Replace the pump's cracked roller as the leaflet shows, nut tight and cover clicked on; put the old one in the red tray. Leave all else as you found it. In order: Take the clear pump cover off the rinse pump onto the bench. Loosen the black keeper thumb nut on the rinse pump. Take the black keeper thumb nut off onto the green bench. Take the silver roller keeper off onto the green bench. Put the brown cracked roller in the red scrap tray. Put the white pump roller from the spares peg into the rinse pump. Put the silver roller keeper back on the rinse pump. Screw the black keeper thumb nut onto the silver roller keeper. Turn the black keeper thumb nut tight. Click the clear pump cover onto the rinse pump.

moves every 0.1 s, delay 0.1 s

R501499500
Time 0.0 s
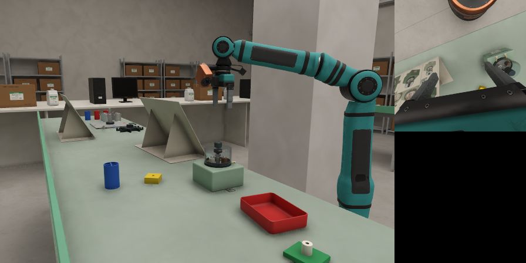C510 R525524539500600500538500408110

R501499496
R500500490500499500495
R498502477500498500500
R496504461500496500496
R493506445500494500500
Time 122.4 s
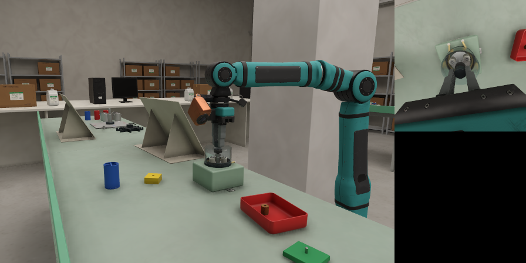C510 R518551484499600500549500413025

hold
R501508500
R501504500
R501500500
R501496500
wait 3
R501496500500500500526
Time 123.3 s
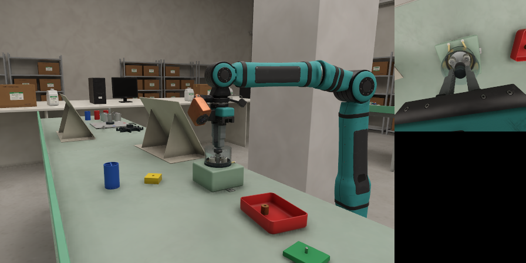C510 R518552484500600500549500413025

hold
hold
hold
R501497501
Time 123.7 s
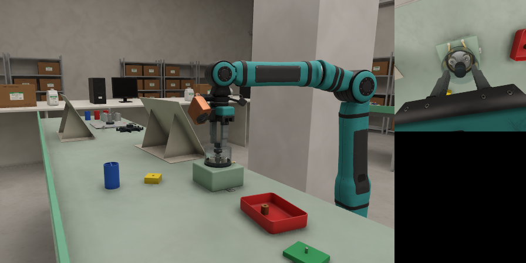C510 R518551484500600500549500413051

R501489501
R502478501
R505465503
R510455505
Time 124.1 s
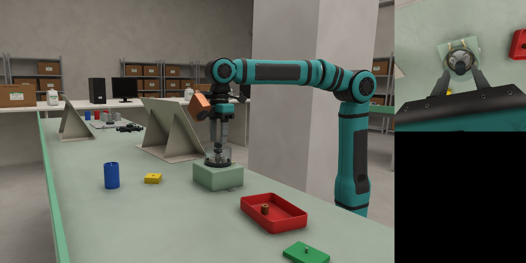C510 R518547484500600500549500413051

R518451509
R525453513
R528464515
R526475514
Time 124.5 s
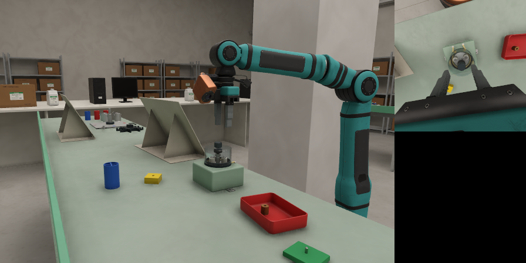C510 R523533487500600500549500413051

R519487510
R511494505
hold
hold
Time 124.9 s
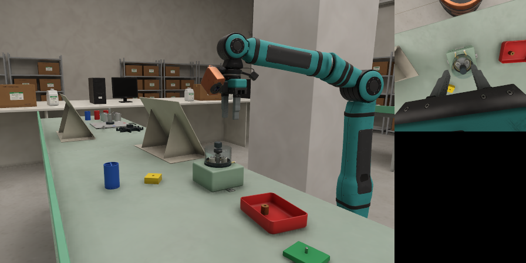C510 R528529490500600500549500413051

hold
hold
hold
hold
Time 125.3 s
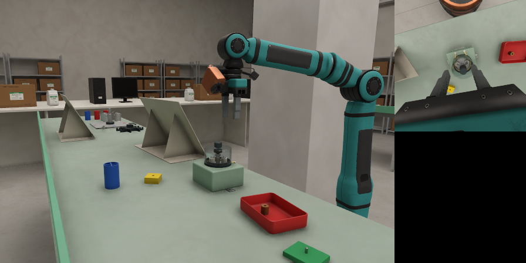C510 R528529490500600500549500413051

hold
hold
hold
hold
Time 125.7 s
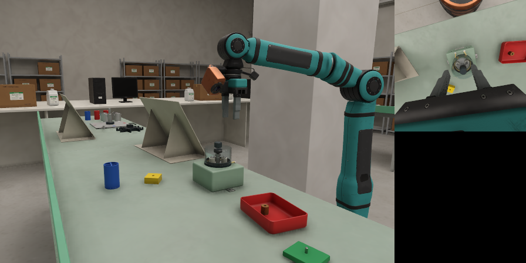C510 R528529490500600500549500413051

done
